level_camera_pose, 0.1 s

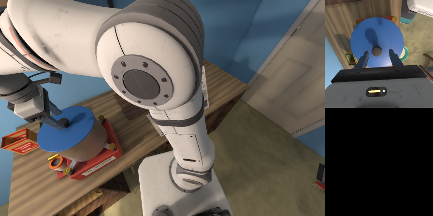R -362 348 215, 0 100 0, 55 0 -84, 60. Base. Camera 689, 0 80 60, 100 0 0
R410587304500600500555500416060 B500500500

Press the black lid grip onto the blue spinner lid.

R420584300501600500555500416060
